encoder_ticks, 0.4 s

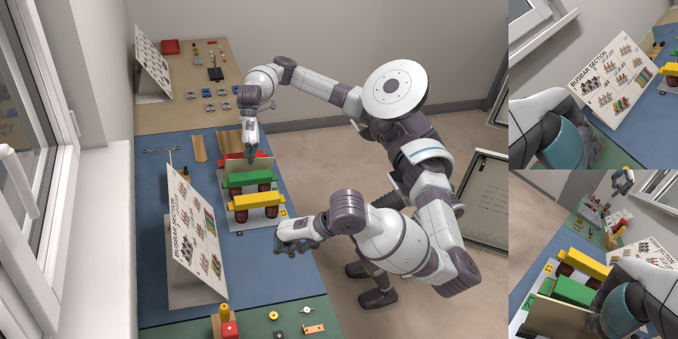R joints 136 48 -80 108 109 -62 -18, 706 -55 147, 9 7 -99, 22 97 9, 0, tips 21 50 153, 25 68 154, 8 56 79. L joints 140 72 -63 84 97 -92 -9, 716 549 305, 0 0 -100, -91 42 0, 0, tips 30 -55 100, 26 -59 154, 8 -55 93. Torso joints 248. Base. Camera 988 1242 1262, -17 -73 -66, -98 21 2
3591,2600,1139,3278,3285,1343,1844,0,21,50,153,25,68,154,8,56,79,3644,2868,1328,3002,3153,997,1941,0,30,-55,100,26,-59,154,8,-55,93,248,0,0,2048

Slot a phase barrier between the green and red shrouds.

3593,2597,1125,3272,3291,1348,1838,0,26,77,141,30,41,142,8,55,80,3644,2869,1327,3002,3153,997,1941,0,30,-55,100,26,-59,154,8,-55,93,249,0,0,2048
